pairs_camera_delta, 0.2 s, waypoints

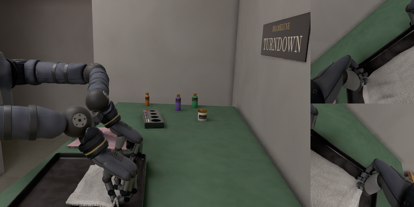R -84 233 683, -5 98 21, 100 5 0, 2, tips 15 30 124, 21 47 125, 7 47 124, -10 43 57, -22 41 52. L -83 189 883, -4 98 22, -100 -4 0, 0, tips 14 -32 124, 24 -47 124, 5 -47 124, -10 -42 57, -22 -41 52. Base. Camera 404, 1 -98 -21

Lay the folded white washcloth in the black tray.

R: position x=+0 y=-2 z=-1 rotation rx=+0.0 ry=+0.0 rz=-0.1 grip=+20 thumb thumb_x=+0 thumb_y=-3 thumb_z=+0 index index_x=+2 index_y=+20 index_z=+1 middle middle_x=+1 middle_y=+19 middle_z=+1 ring ring_x=+0 ring_y=-3 ring_z=+7 little little_x=+1 little_y=-2 little_z=+7 | L: position x=+0 y=-2 z=-1 grip=+23 thumb thumb_x=+1 thumb_y=+5 thumb_z=+1 index index_x=+1 index_y=-21 index_z=+1 middle middle_x=+1 middle_y=-20 middle_z=+2 ring ring_x=+0 ring_y=+1 ring_z=+7 little little_x=+1 little_y=+2 little_z=+7 | base forward=+0 left=+0 turn_left=+0.0
